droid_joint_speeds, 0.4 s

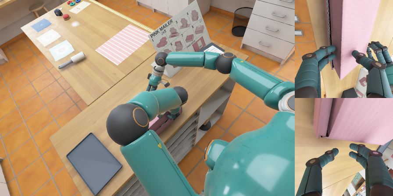R joints 87 39 -60 59 104 -71 -80, 617 -51 892, 0 54 -84, -37 78 50, 26, tips 0 -22 146, 12 22 147, -12 21 146. L joints 144 28 -120 109 -84 46 103, 458 -27 952, 37 -1 -93, 93 0 37, 40, tips 0 29 145, 12 -28 147, -12 -28 147. Torso joints 452. Base. Camera 126 224 1697, 51 -26 -82, -66 -73 -18

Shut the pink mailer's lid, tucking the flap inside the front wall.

[0.00, -0.01, 0.00, -0.01, 0.00, 0.00, -0.01, 0.79, 0.000, 0.000, 0.000, 0.000, -0.004, 0.000, 0.000, 0.000, 0.000, -0.35, 0.08, 0.22, -0.43, 0.64, 0.31, -0.82, 0.82, 0.000, 0.000, 0.000, 0.000, 0.000, 0.000, 0.000, 0.000, 0.000, 0.000, 0.000, 0.000, 0.000]
